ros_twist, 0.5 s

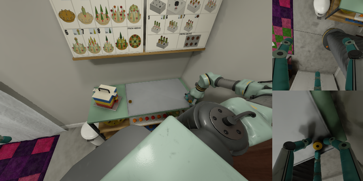R 137 -668 23, 0 0 -100, -100 0 0, 38, tips 0 -27 147, 23 14 147, -24 14 146. L 369 287 336, 0 0 -100, 19 -98 0, 142, tips 0 82 147, 71 -41 147, -71 -41 147. Base. Head -39 48. Camera 84 -51 634, 52 -42 -74, -63 -78 0

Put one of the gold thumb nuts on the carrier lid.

right_twist: {linear: {x: 0.000, y: 0.000, z: 0.000}, angular: {x: 0.00, y: 0.00, z: 0.00}}
right_gripper: {position: 0.008}
right_thumb: {thumb_x: 0.000, thumb_y: 0.022, thumb_z: -0.006}
right_index: {index_x: -0.025, index_y: -0.014, index_z: -0.008}
right_middle: {middle_x: 0.023, middle_y: -0.013, middle_z: -0.007}
left_twist: {linear: {x: 0.000, y: 0.000, z: 0.000}, angular: {x: 0.00, y: 0.00, z: 0.00}}
left_gripper: {position: 0.142}
left_thumb: {thumb_x: 0.000, thumb_y: 0.000, thumb_z: 0.000}
left_index: {index_x: 0.000, index_y: 0.000, index_z: 0.000}
left_middle: {middle_x: 0.000, middle_y: 0.000, middle_z: 0.000}
cmd_vel: {linear: {x: 0.000, y: 0.000}, angular: {z: 0.000}}
head: {pan: 0.00, tilt: 0.00}
